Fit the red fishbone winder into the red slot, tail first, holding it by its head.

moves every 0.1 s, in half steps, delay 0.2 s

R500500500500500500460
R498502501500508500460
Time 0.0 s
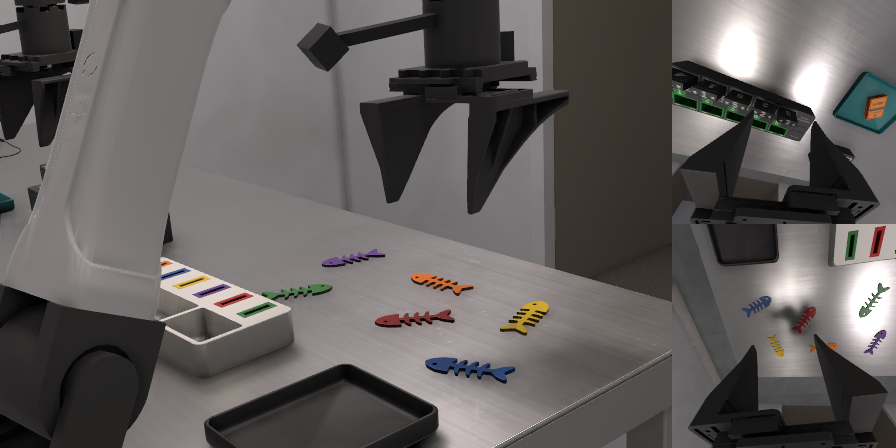C517 R514544411498600499425499566075 L404543510499600499426500567075

R497506504502522499463
R491520509502542499500
R484536517504560498500
R476556527504572500500
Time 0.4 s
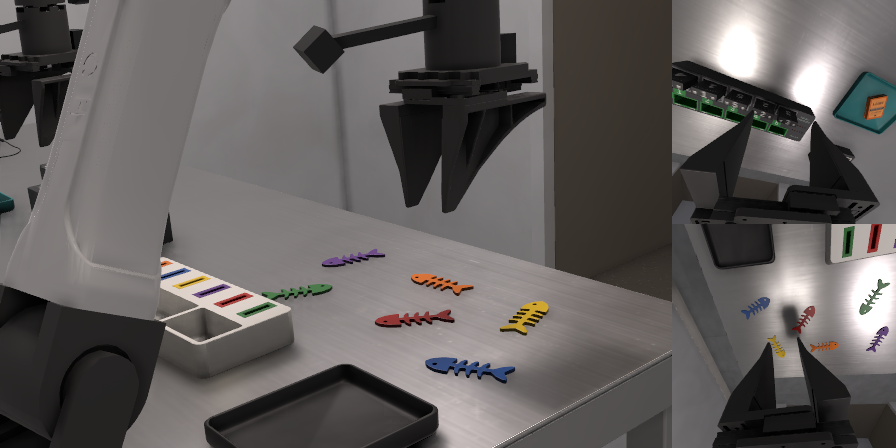C517 R514545411498600499430499571033 L404543510499600499426500567075

R471570531506576499500
R471572531506572499500
R474564528504562500500
R480550522504544500500
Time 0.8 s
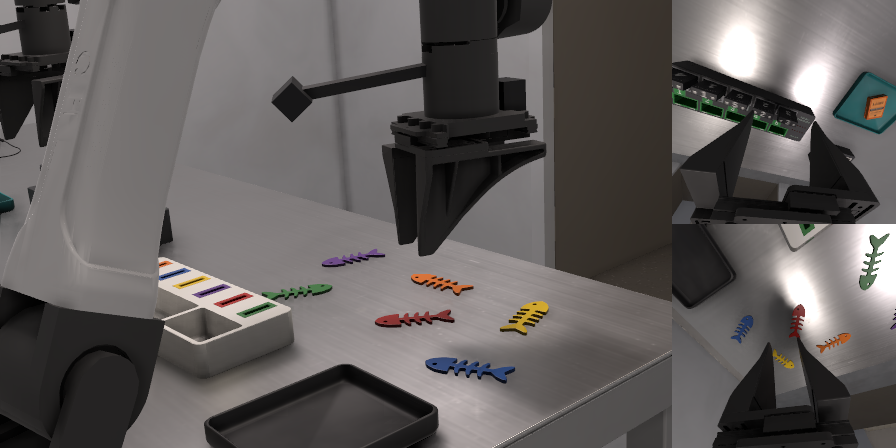C517 R510555415499600502465498593033 L404543510499600499426500567075

R485534515504528500500
R491522509503516501500
R494514506
R496508505
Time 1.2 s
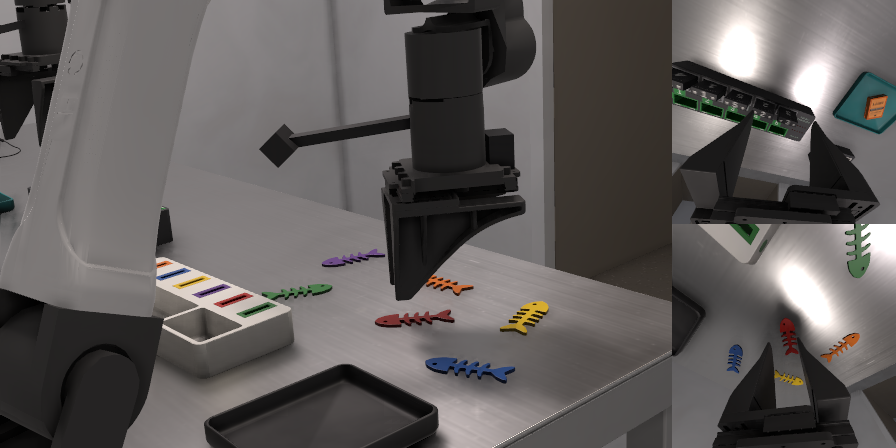C517 R507563419499600504489496599033 L404543510499600499426500567075

hold
hold
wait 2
R496512500498500501500
R494520501496500502500
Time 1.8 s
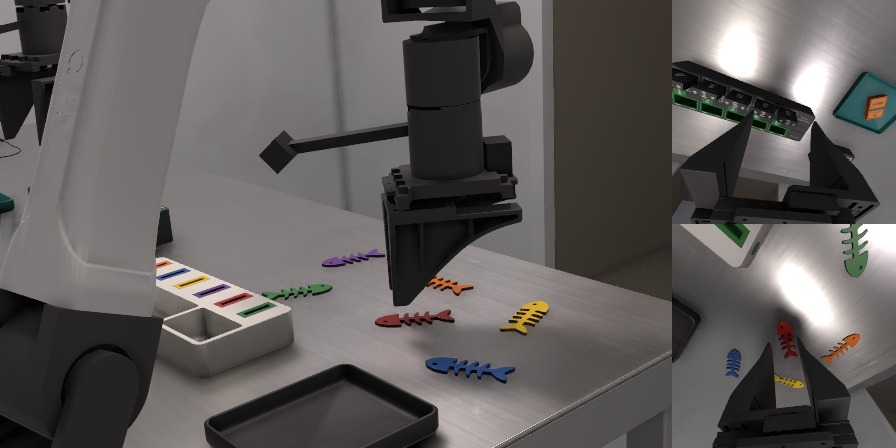C517 R507564419500600504491496600033 L404543510499600499426500567075

R494524501
R495526503
R496524502497500499500
R498522501497500499497
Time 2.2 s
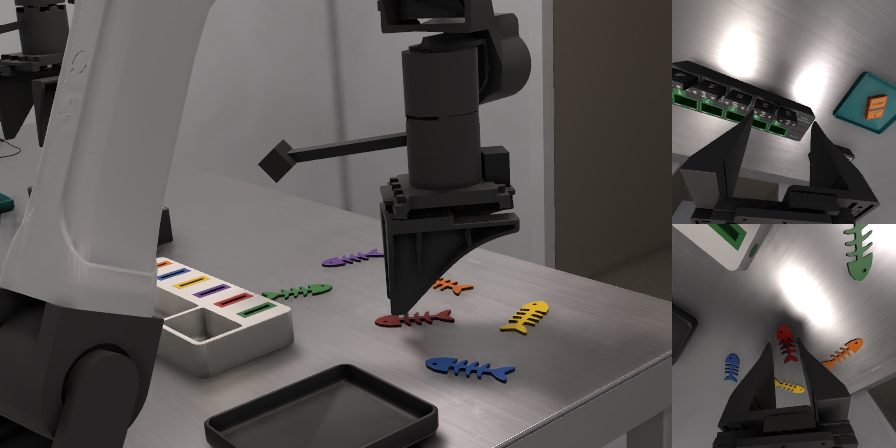C517 R506567419499600503491497600033 L404543510499600499426500567075

R497518499
R497516499
R497516499
R498514501
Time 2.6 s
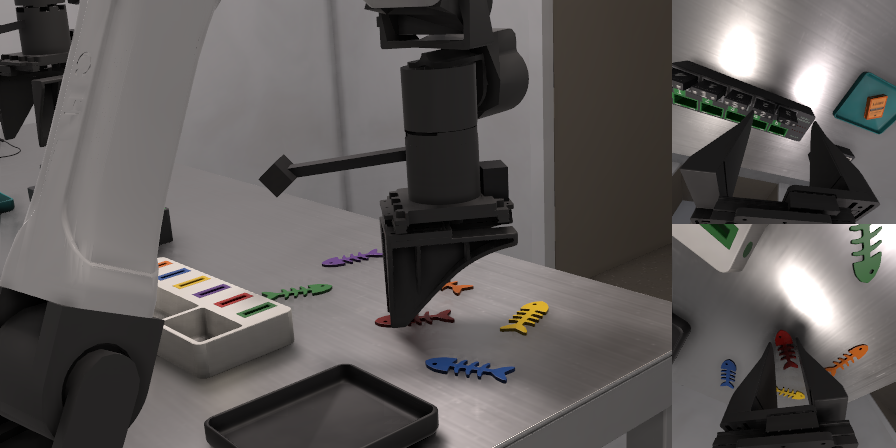C517 R506570420500600503491497600030 L404543510499600499426500567075

R498514501498500501497
hold
R497514499498500501497
hold
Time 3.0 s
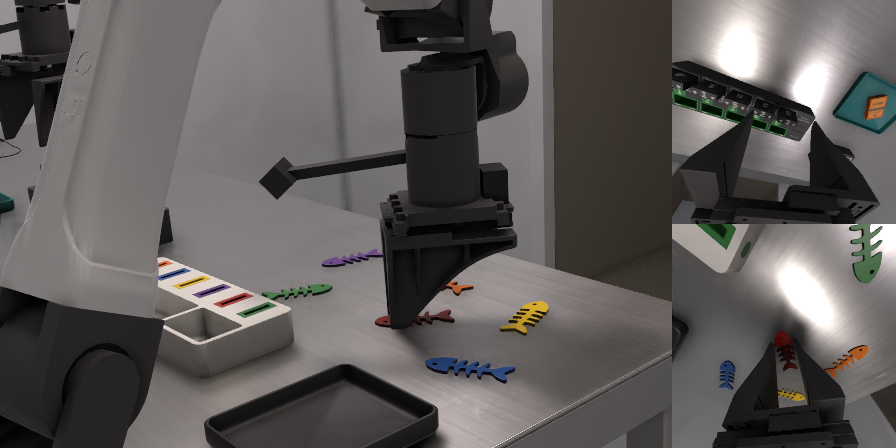C517 R506570420499600503492497600027 L404543510499600499426500567075

R496514497497498499497
hold
R497514495496500502497
hold
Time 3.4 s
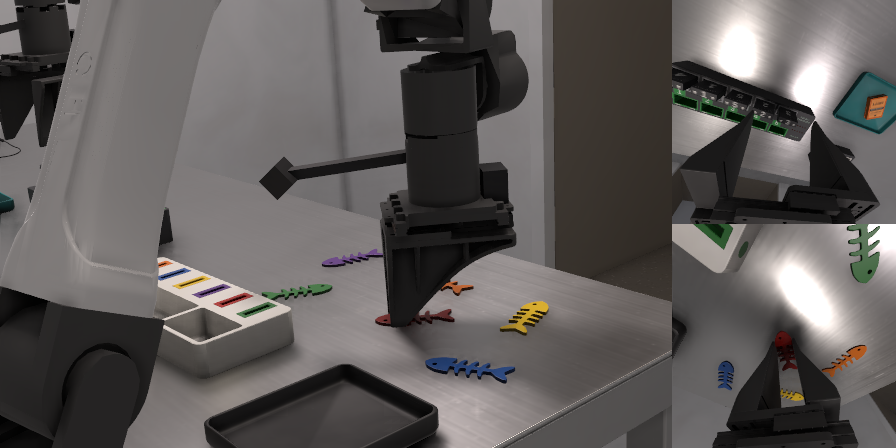C517 R506570420500600504491496600021 L404543510499600499426500567075

hold
R495514496496498500496
R497514495496498500508
R497514495
R497514495496500502500
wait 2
R494500494
R494488492496496500500
R492476489493480499500
R494462489491460496500
R493454490487436493500
R489452488483418493500
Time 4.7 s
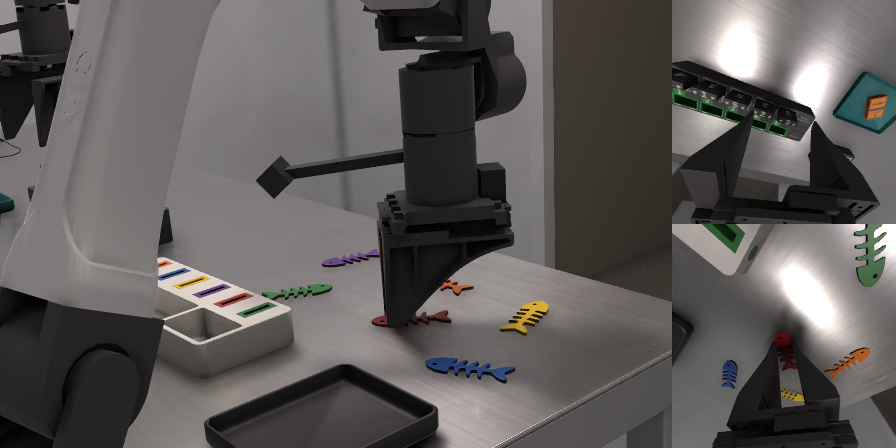C517 R505569419499600501488499599021 L404543510499600499426500567075

R485456481479406495500
R483464477478404496500
R480472472474404498500
R478474471472404499500
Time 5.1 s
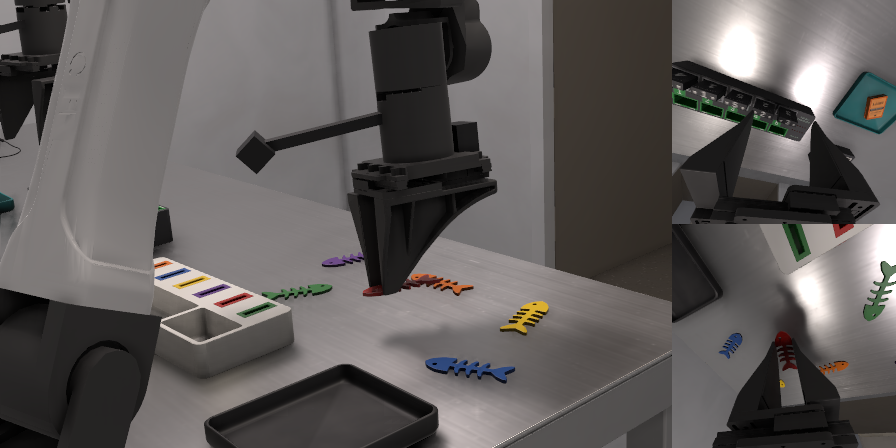C517 R504562417503600494454507588021 L404543510499600499426500567075

R478472471472402499500
R477474469473402501500
R475478466471404502500
R475484466470406503500
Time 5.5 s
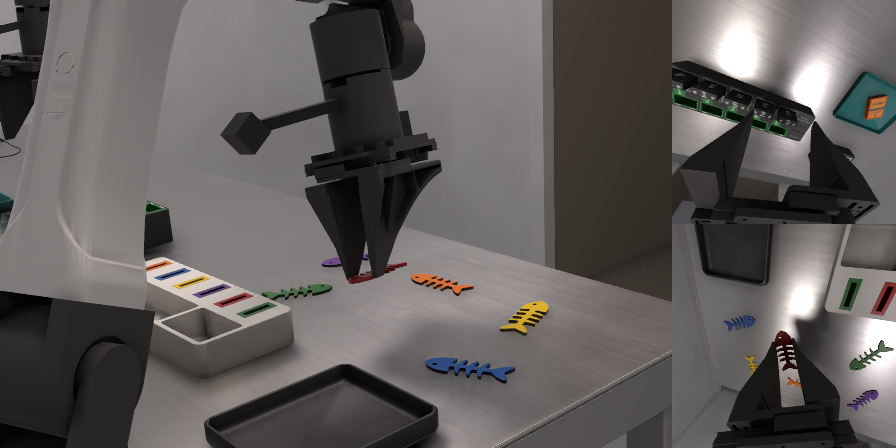C517 R500557412512598481411518541021 L404543510499600499426500567075

R478488468467406502500
R481492469465406503500
R483494473463406504500
R486498478463408504500
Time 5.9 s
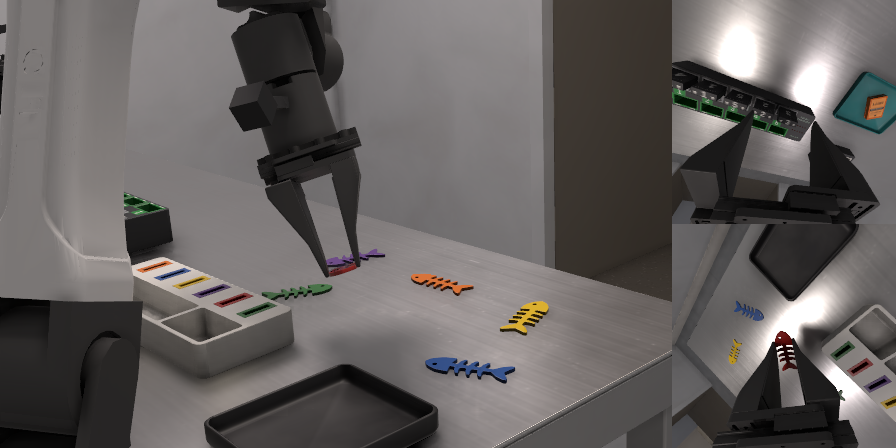C517 R496554407521594475402519490021 L404543510499600499426500567075

R490500485468418504500
R494502489471432502500
R496502493479450500500
R498502496485466501500
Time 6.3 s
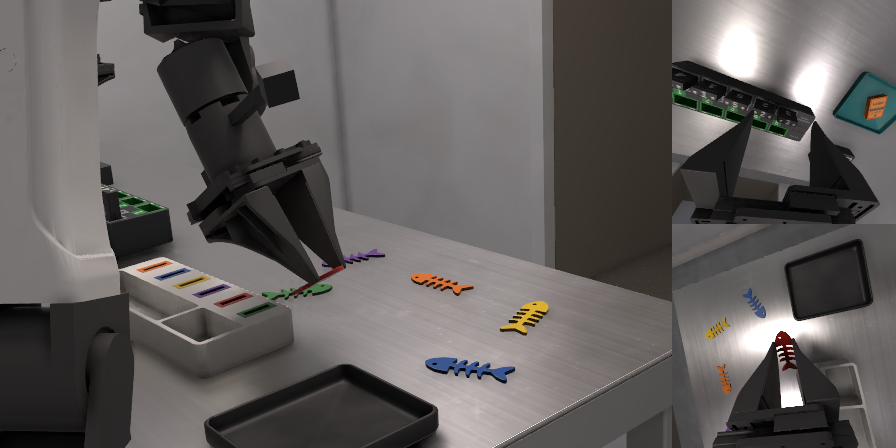C517 R492554402536589470426507433021 L404543510499600499426500567075

R499502498491480500500
R500504500
hold
hold
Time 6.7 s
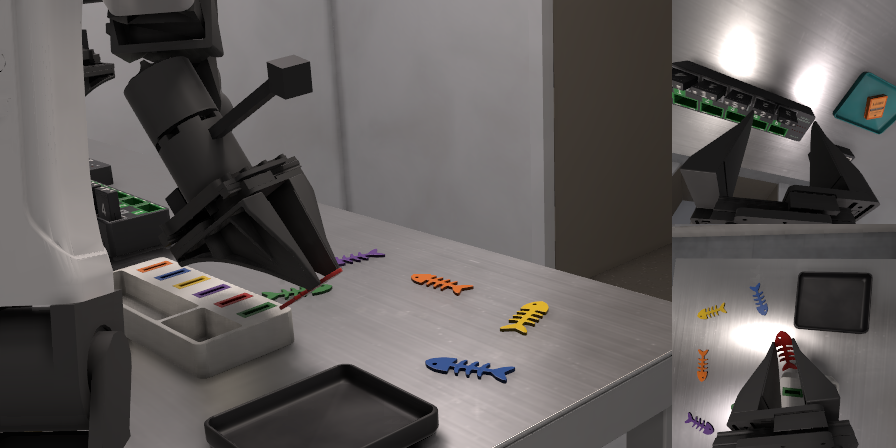C517 R492555401541586469444498417021 L404543510499600499426500567075

hold
R494512501
R487528500501496497500
R485540501
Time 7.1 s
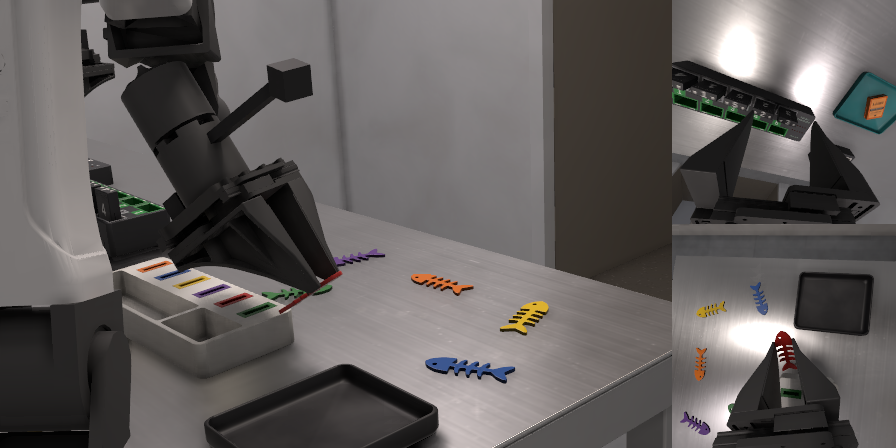C517 R492555401542585469445497417021 L404543510499600499426500567075

R488540502500498500500
R489518508505498504500
R487492514510498510500
R488478516517500518500
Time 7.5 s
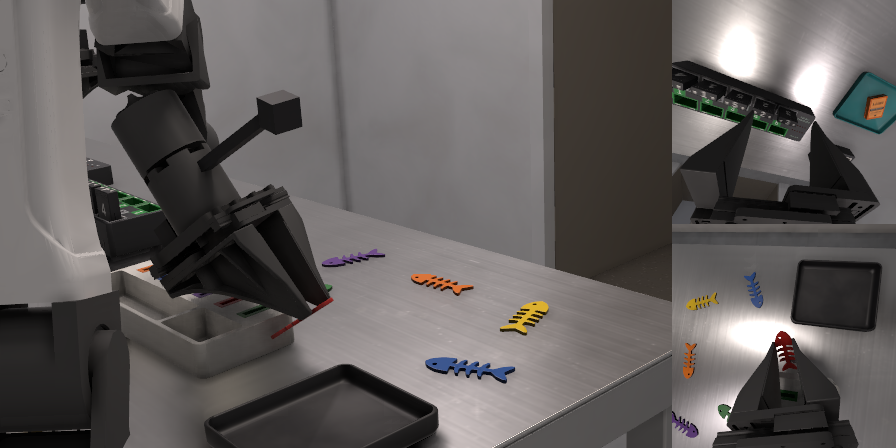C517 R489561402543586471446498416021 L404543510499600499426500567075

R488474520522500524500
R486476521525500530500
R484480520526500531500
R482482521527498533500
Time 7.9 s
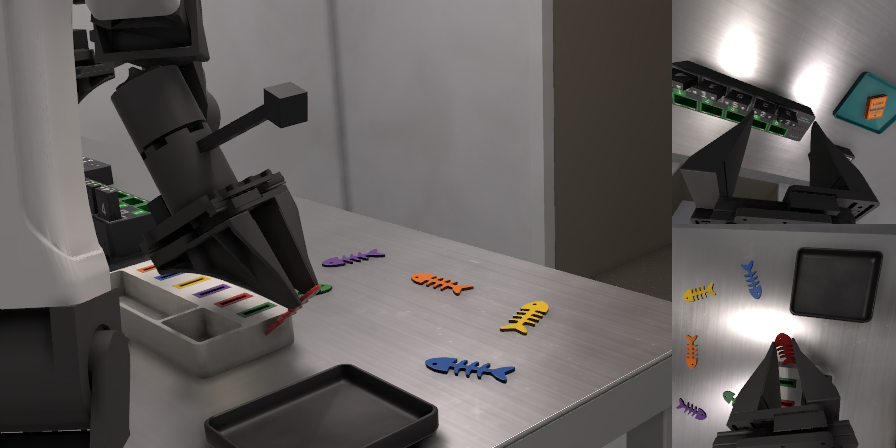C517 R488558404534592478446500416021 L404543510499600499426500567075

R477482521527498533500
R476488519525498534500
R475492516522498533500
R477496517521498530500
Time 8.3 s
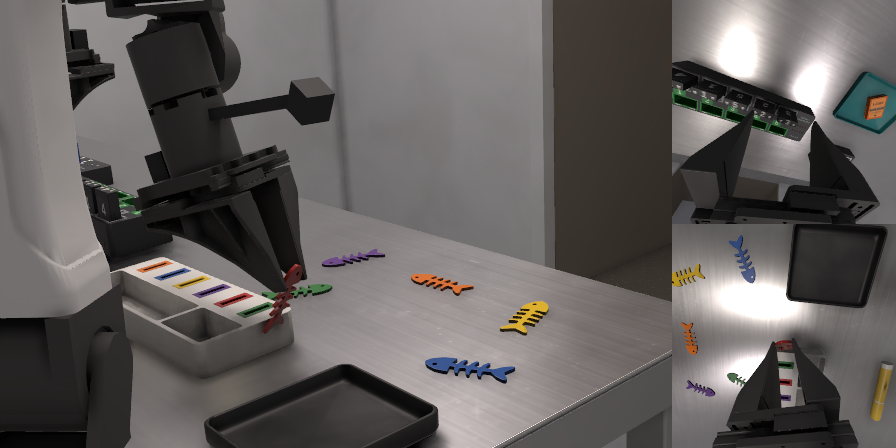C517 R485555406516598491446501416021 L404543510499600499426500567075

R479496516519498526500
R484488513514498517500
R490478510509500509500
R489466513508502498500
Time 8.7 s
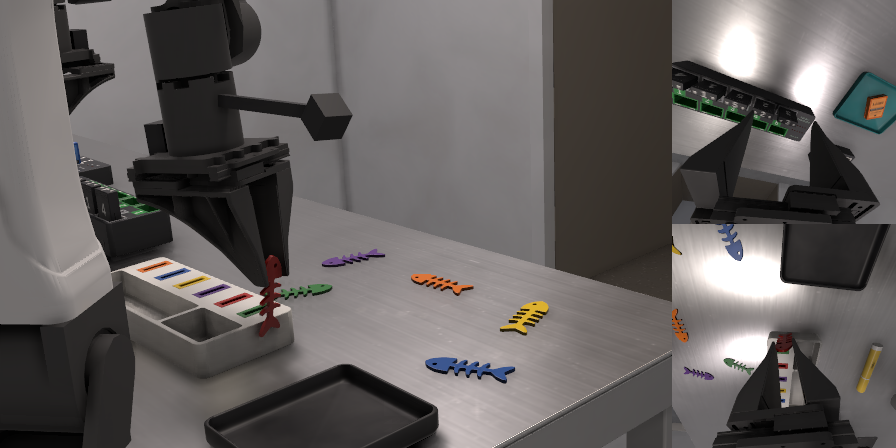C517 R482554408500600501447501415021 L404543510499600499426500567075

R485460519508506494500
R467466536512514484500
R452478546516524480500
R449494544518528479500
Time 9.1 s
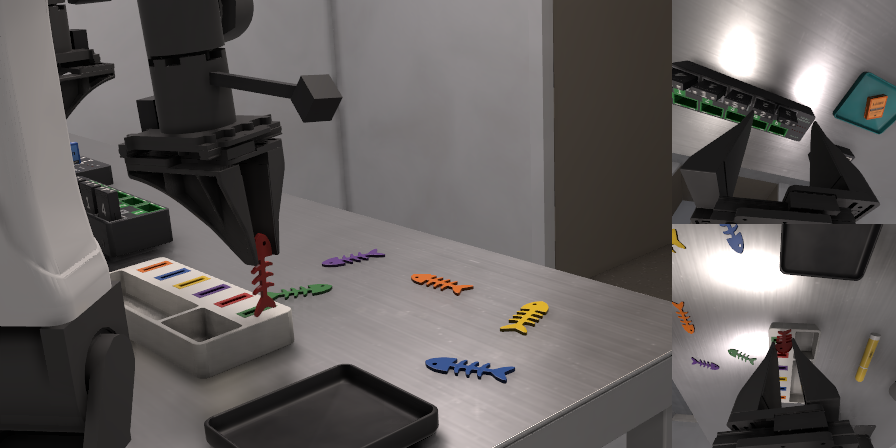C517 R479550410501600505445505417021 L404543510499600499426500567075

R457506534517526482500
R473506526515522485500
R484504517515516490500
R491506509508510494500
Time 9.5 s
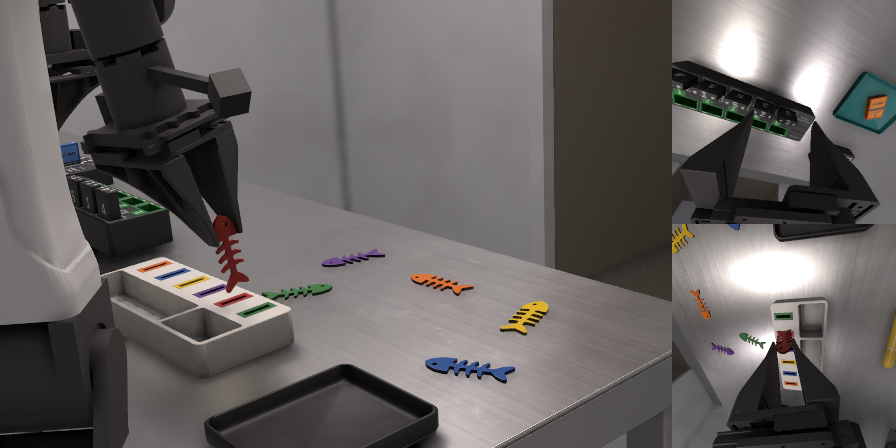C517 R472548417514598514435520427021 L404543510499600499426500567075

R496510502
hold
R499506498
hold
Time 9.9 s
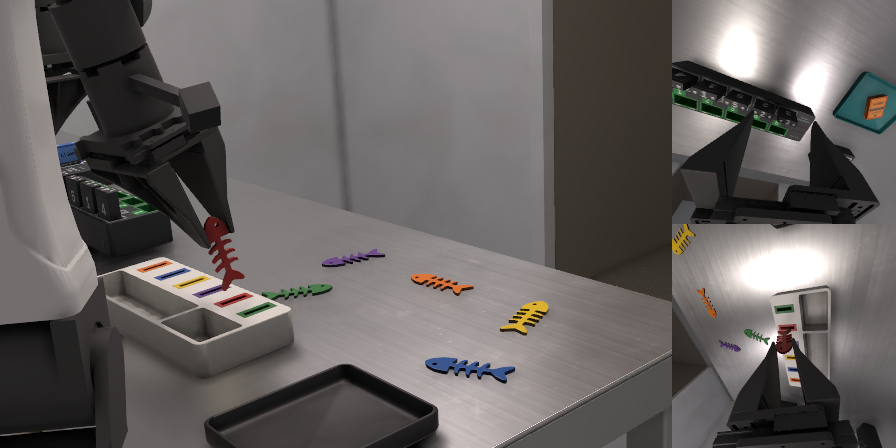C517 R470549419518597518431526432021 L404543510499600499426500567075

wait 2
R501508502
R501514502497500499500
R501518502
R499516503
R498514501
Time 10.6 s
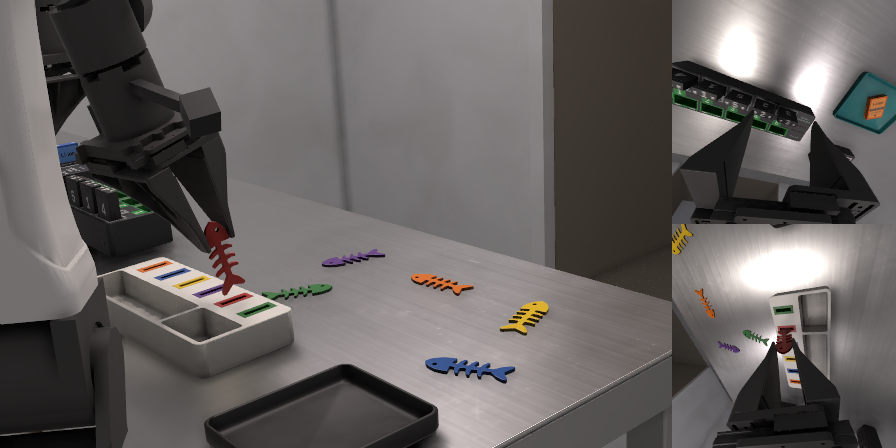C517 R471550419518597517431525432021 L404543510499600499426500567075

R502510499500500500500
R498508496502500499500
R494504497
R495504496
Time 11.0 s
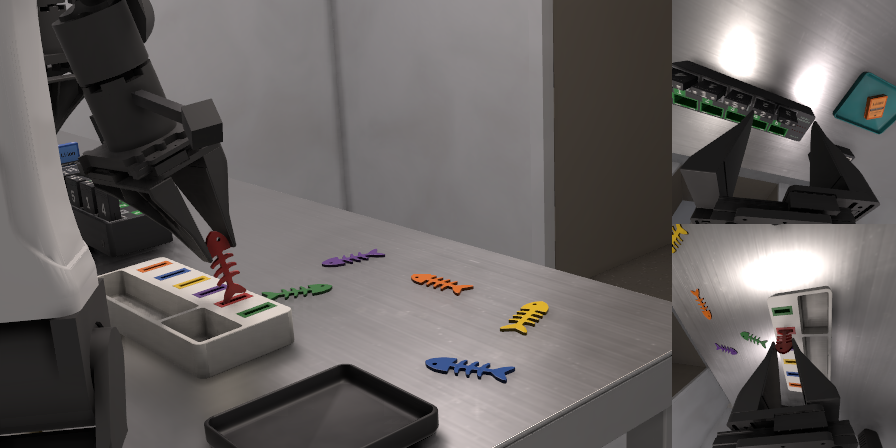C517 R470552419518597517431525432021 L404543510499600499426500567075

R496508497
R498512496500500500500
R498512496
R498508496498500501500
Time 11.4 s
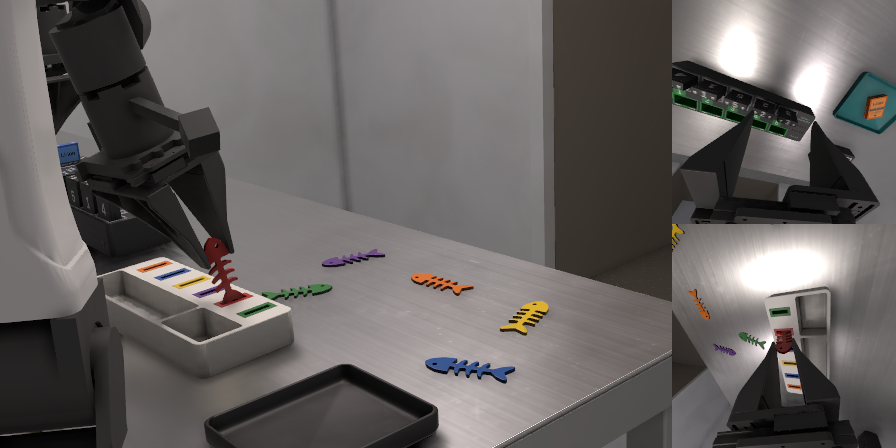C517 R470553419519597517431526432021 L404543510499600499426500567075

hold
hold
R503502505491500509500
R509502513484502517500
R511504517478500526500
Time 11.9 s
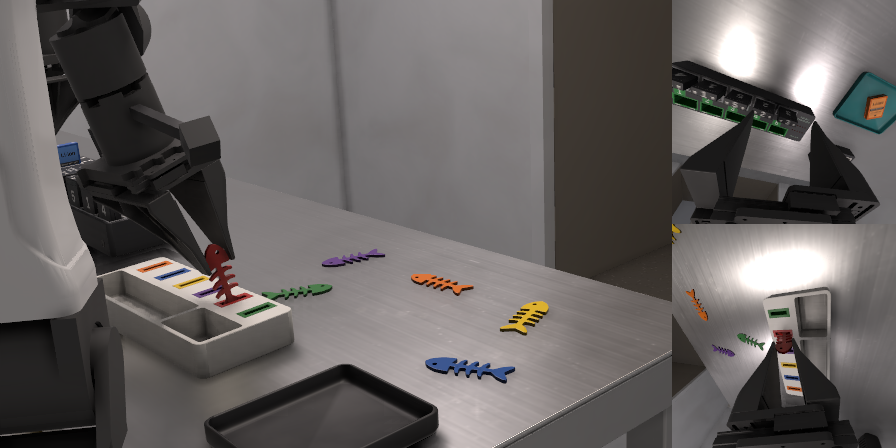C517 R470554419519597518431526432021 L404543510499600499426500567075

R510504515477500528500
R508506511482500526500
R505508509487500518500
R500514504492500511500
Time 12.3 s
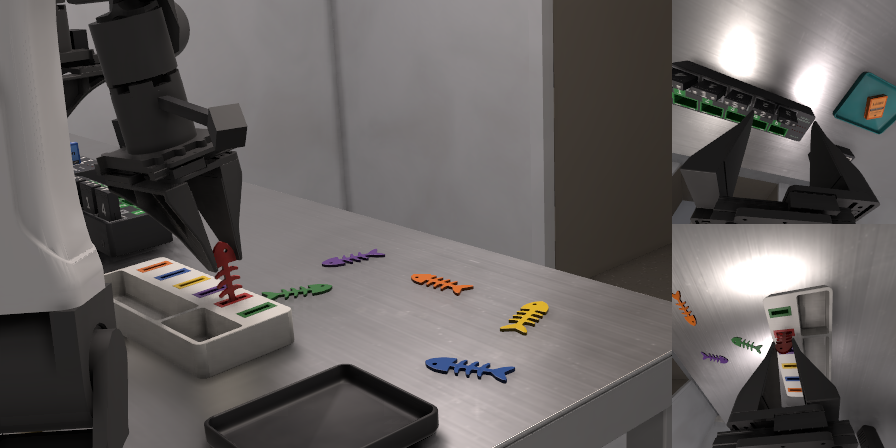C517 R472555420507600507429510430021 L404543510499600499426500567075

R496520502
R499520503
R501518502
R498514501
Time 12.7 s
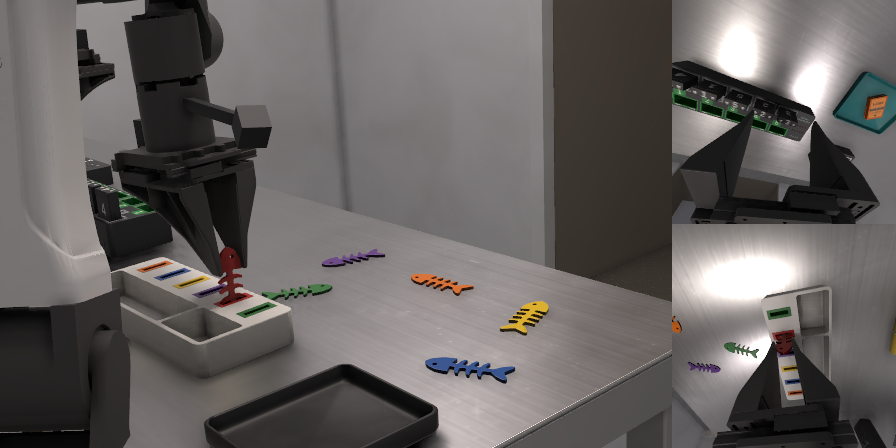C517 R472557421499600500429500430021 L404543510499600499426500567075

hold
hold
R497506499498500501519
R498502501
R500492500500500500500
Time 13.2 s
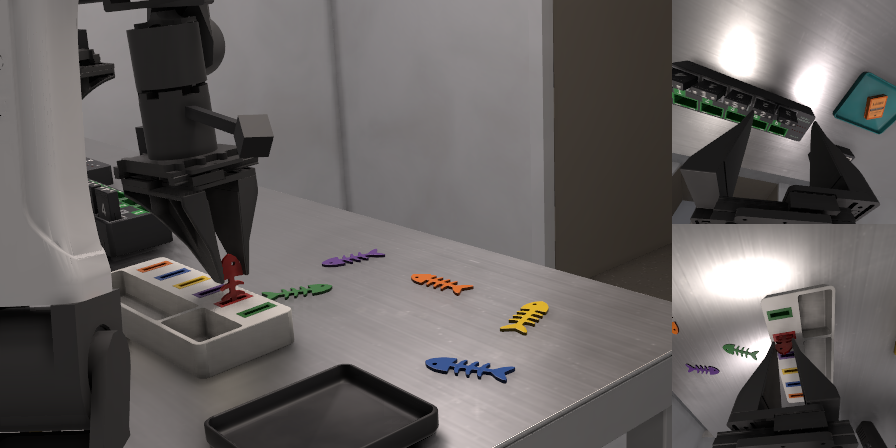C517 R472558421499600501429500430021 L404543510499600499426500567075

R498476501501500502520
R500454500
R496432502503500501515
R499422503
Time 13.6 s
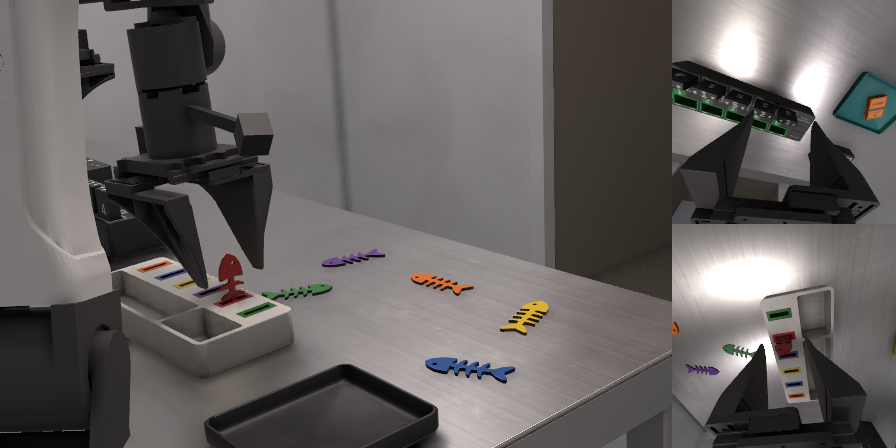C517 R472558421499600500429499430052 L404543510499600499426500567075

R503422501
R499438498
R499454498
R499472498
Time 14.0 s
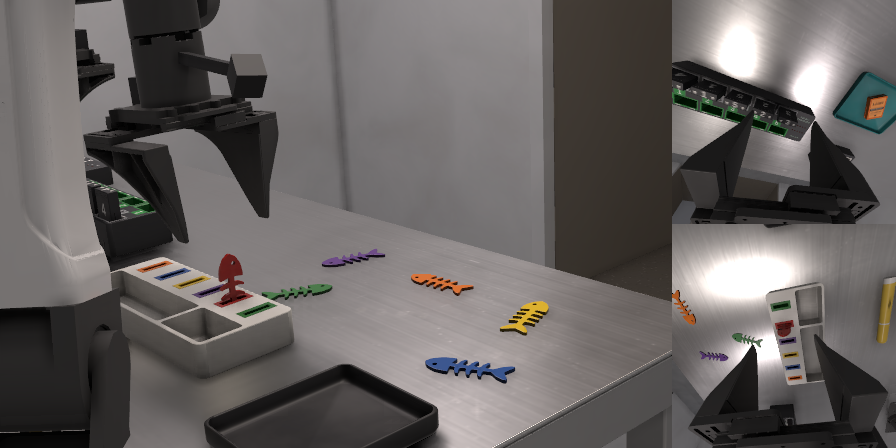C517 R472546421499600501429500430075 L404543510499600499426500567075

hold
hold
hold
hold
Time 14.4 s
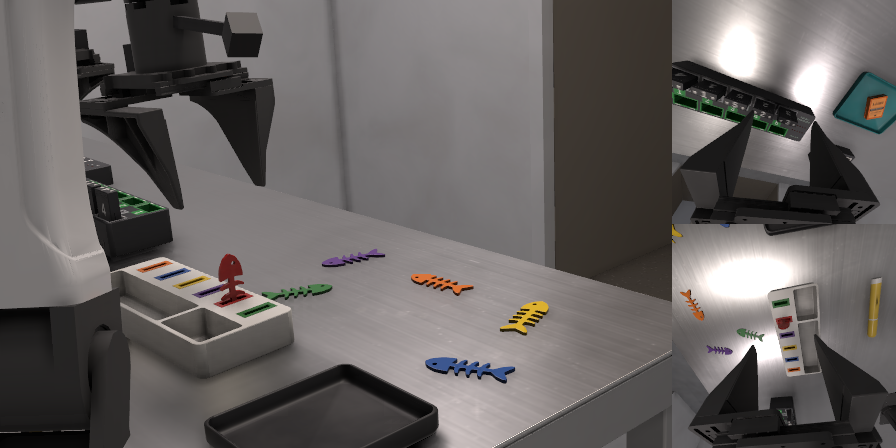C517 R472541421499600500429499430075 L404543510499600499426500567075

hold
hold
hold
hold
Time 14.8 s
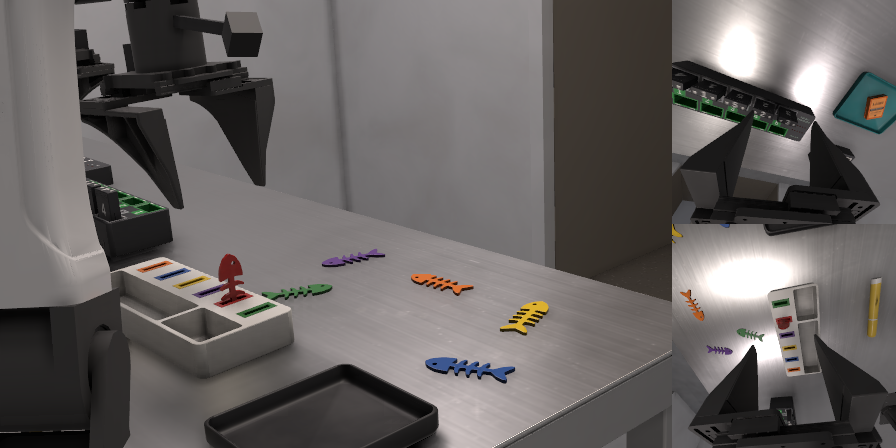C517 R472541421499600500429499430075 L404543510499600499426500567075

hold
hold
hold
hold
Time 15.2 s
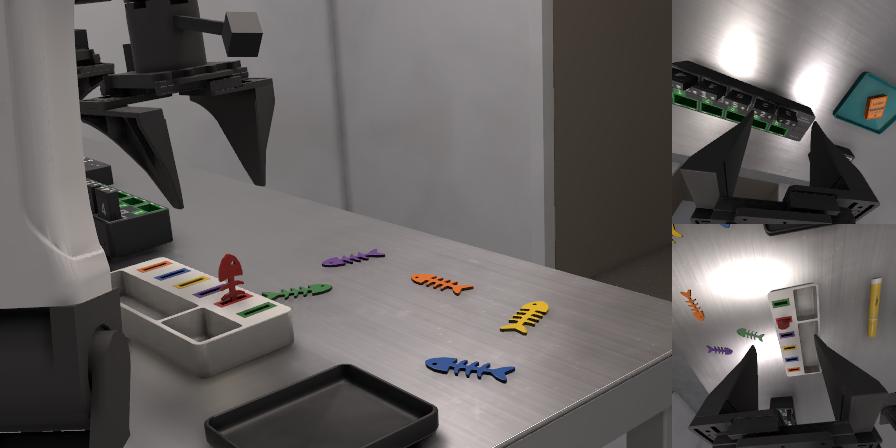C517 R472541421499600500429499430075 L404543510499600499426500567075

done
